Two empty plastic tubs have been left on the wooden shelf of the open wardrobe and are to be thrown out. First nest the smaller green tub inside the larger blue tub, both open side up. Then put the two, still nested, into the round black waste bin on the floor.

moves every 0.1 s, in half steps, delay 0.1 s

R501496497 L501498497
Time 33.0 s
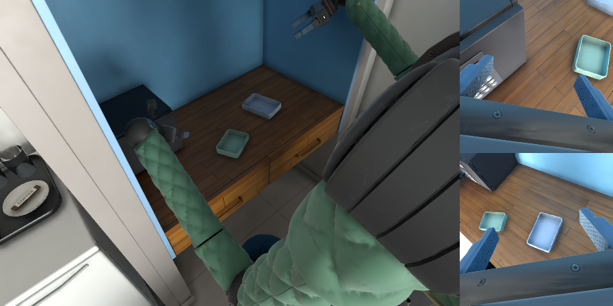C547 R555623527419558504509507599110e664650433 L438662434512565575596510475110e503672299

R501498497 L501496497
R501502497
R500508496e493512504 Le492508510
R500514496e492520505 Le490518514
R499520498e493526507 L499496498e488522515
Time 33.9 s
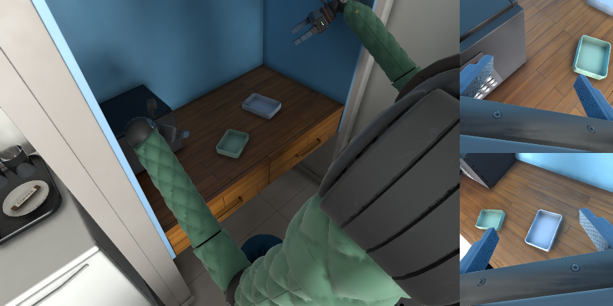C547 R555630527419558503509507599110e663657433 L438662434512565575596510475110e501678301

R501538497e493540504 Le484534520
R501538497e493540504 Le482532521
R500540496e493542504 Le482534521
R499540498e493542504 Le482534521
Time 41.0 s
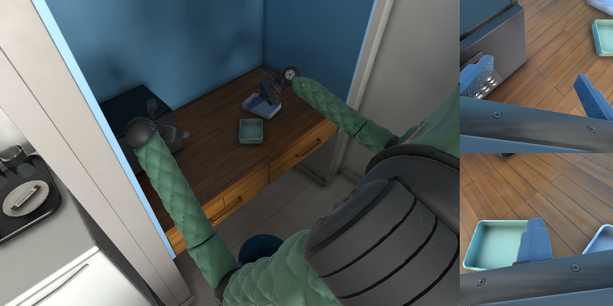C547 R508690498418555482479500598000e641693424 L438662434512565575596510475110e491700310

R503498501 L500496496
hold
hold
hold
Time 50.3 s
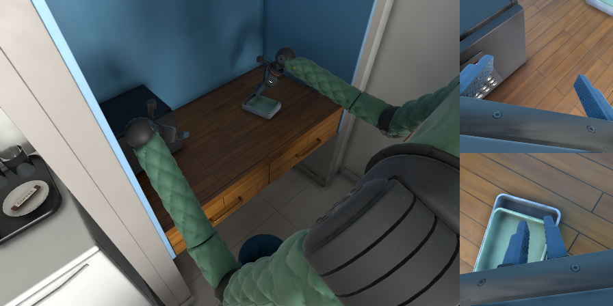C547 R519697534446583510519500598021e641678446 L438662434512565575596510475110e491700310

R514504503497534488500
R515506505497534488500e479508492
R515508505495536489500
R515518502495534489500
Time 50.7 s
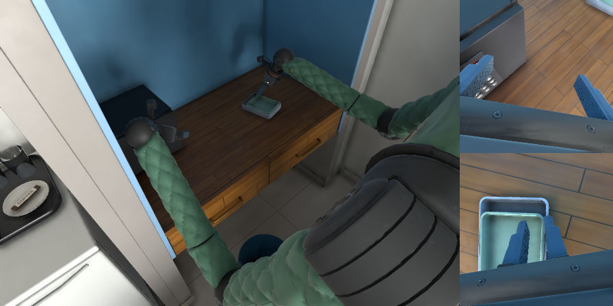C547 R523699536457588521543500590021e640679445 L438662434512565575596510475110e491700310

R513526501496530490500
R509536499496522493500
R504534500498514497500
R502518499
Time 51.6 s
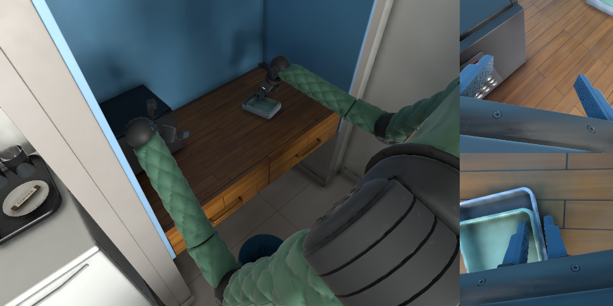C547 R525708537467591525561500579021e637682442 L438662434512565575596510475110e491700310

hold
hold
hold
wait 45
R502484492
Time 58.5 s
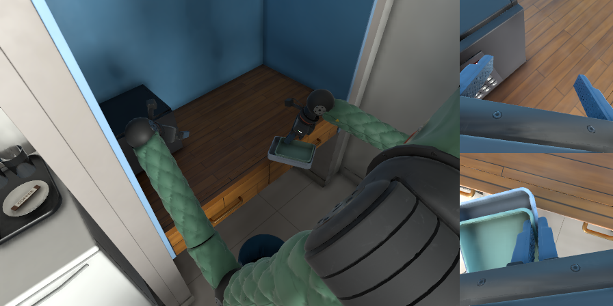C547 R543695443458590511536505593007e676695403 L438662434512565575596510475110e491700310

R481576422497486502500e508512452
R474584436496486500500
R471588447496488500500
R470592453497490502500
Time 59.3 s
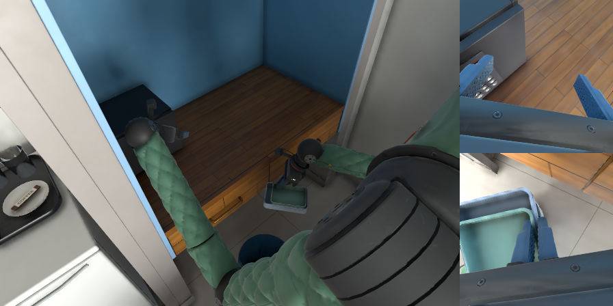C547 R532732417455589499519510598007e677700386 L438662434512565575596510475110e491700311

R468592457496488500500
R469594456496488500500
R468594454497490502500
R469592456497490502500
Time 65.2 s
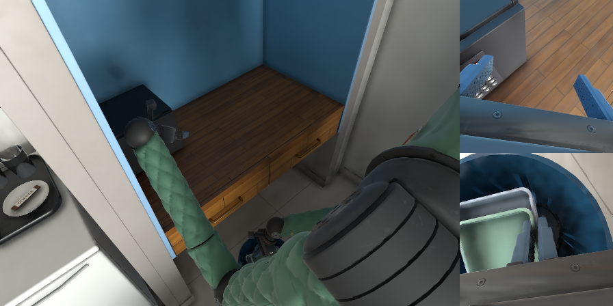C547 R507820387458590488471499596007e640709381 L437662434512565575596510475110e491700311

R500586500508494497500
R499584498509494499500
R498576501509496499500
R500568500506496498500
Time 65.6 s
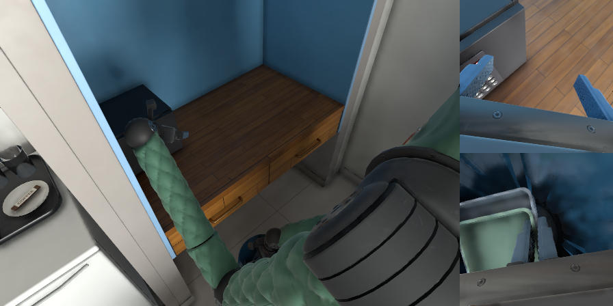C547 R506839387458591492466493594007e626710380 L437662434512565575596510475110e491700311

R498554501504496500500
R499546498504498500500
R503542498506500498500
R504540495
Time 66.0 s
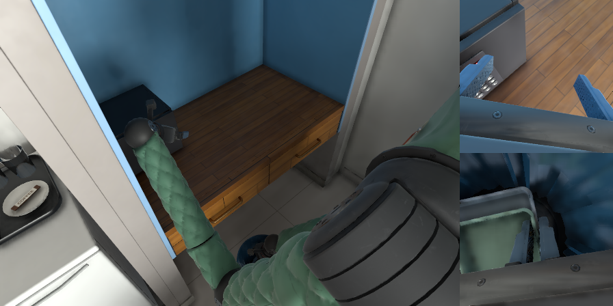C547 R506851387459591494464490593011e613708380 L437662434512565575596510475110e491700311

R505536497
hold
hold
R506520491507496500500
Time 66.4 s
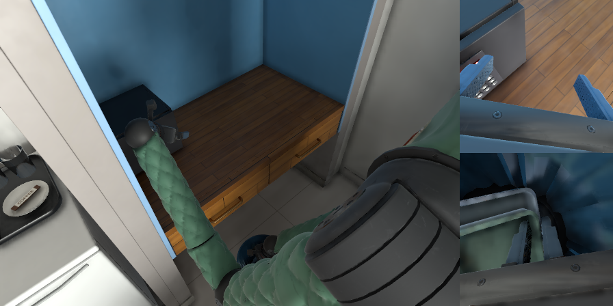C547 R506854388460591494464491593015e608708380 L437662434512565575596510475110e491700311

hold
hold
hold
hold
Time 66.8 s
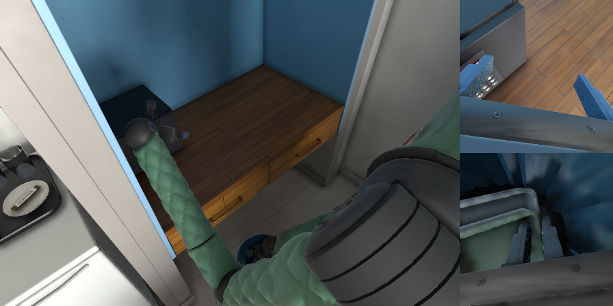C547 R506854388460591494464490593016e608708379 L437662434512565575596510475110e491700311

hold
hold
hold
hold
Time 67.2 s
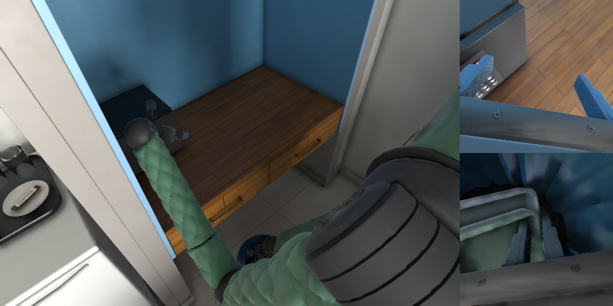C547 R506854387460591494464490593016e608708379 L437662434512565575596510475110e491700311

hold
hold
hold
hold
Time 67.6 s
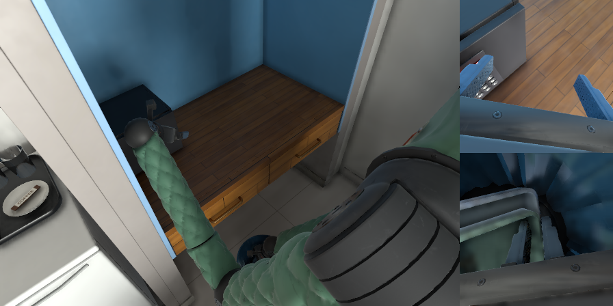C547 R505855387460591494464490593016e607708379 L437662434512565575596510475110e491700311

R505504492
R503494493
R500484496
R498476497
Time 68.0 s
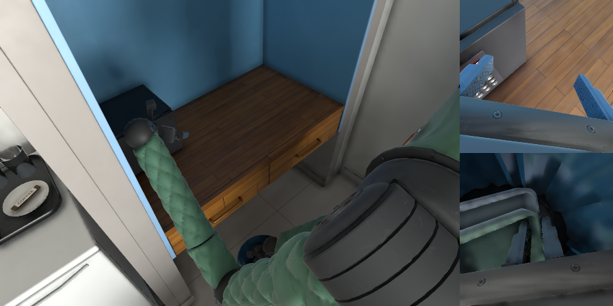C547 R506854386460592495463489592015e609708378 L437662434512565575596510475110e491700311

R498472497
R497476499
R497482499
R499486498
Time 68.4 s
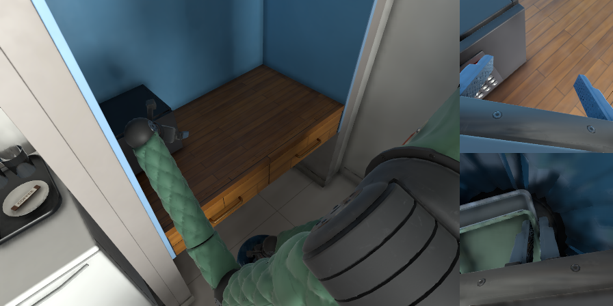C547 R505850386460592495463489592009e614709378 L437662434512565575596510475110e491700311

hold
hold
hold
hold
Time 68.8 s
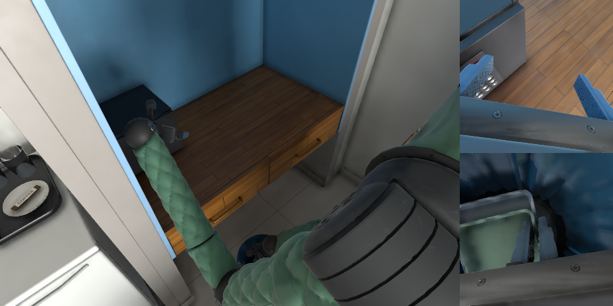C547 R505848386460592495462488592008e616709378 L437662434512565575596510475110e491700311

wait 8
R498500501501502502524
hold
R500500500501500502500
hold
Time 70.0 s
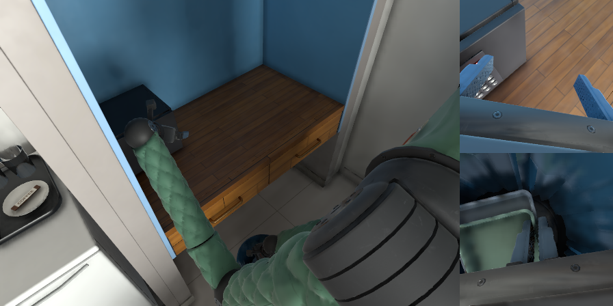C547 R505848386460591495463489592009e616709378 L437662434512565575596510475110e491700311

hold
R500496500
R500490500
R503472501497502499500
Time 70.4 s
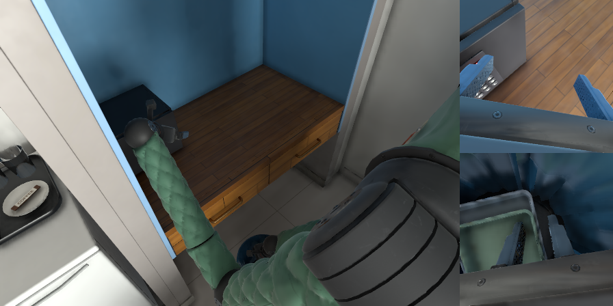C547 R505848386459591496463488592032e616709378 L437662434512565575596510475110e491700311

R502448499494504502500e542504499
R503426501492506503500
R503412498489506502500
R503400501489506502500
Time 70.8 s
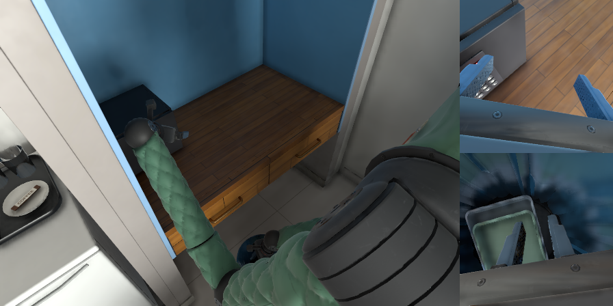C547 R505836386459591493466492594032e625710378 L437662434512565575596510475110e491700311

R503394498489508502500
R507390500489510502500
R513390499489514502500
R521392499492516503500
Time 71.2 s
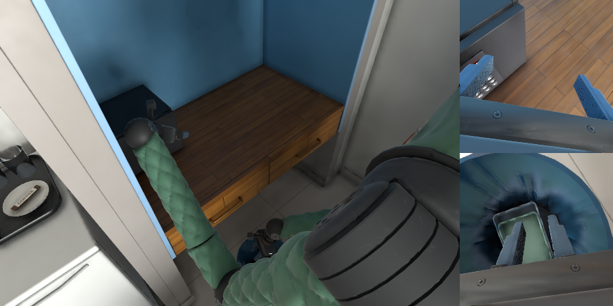C547 R506814386457590489472499596032e640709379 L437662434512565575596510475110e491700311

R528402499497518502500
R529426501498516501500
R525444498498514501500
R522452500501514502500e536490522
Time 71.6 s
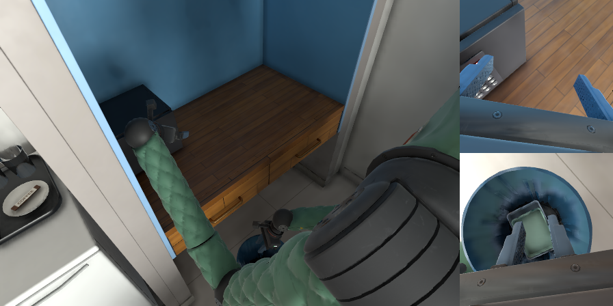C547 R512796386455589492484501599032e654708375 L438662434512565575596510475110e491700311

R513456499501512502500e524474613
R511462502500508500500e507456685
R519482504499506498500e496454661
R518496503e496474583
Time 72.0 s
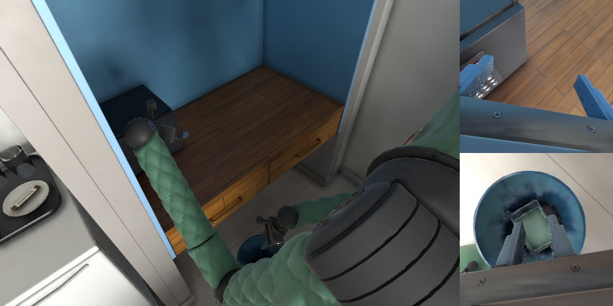C547 R515788387454589496492500600032e660703394 L437662434512565575596510475110e491700311

L502494496
hold
hold
hold
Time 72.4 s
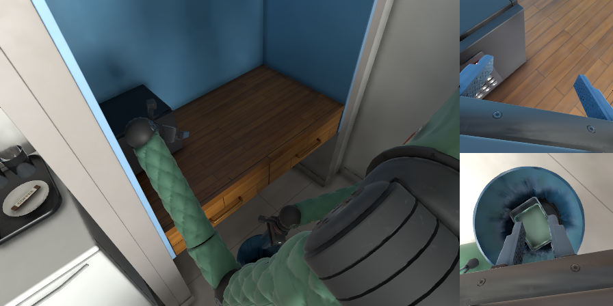C547 R516787386454589496493501600032e660700404 L438662434512565575596510475110e491700311

hold
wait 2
R500498500
R501500502
hold
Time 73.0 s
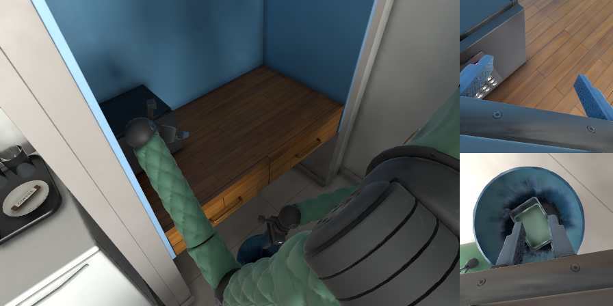C547 R516788387455589496493501600032e660700405 L438662434512565575596510475110e491700311

hold
hold
hold
hold
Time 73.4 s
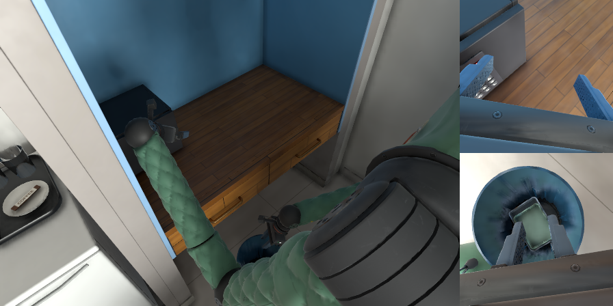C547 R516788387455589496493501600032e660700405 L438662434512565575596510475110e491700311

hold
hold
hold
hold
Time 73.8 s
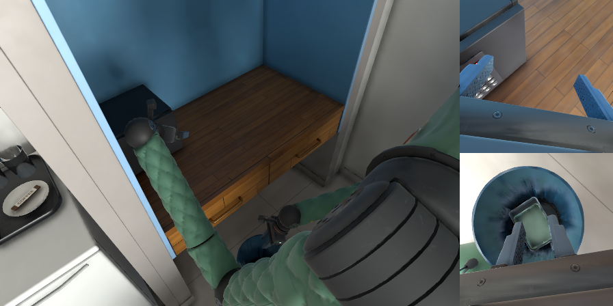C547 R516788387455589496493501600032e660700405 L438662434512565575596510475110e491700311

done
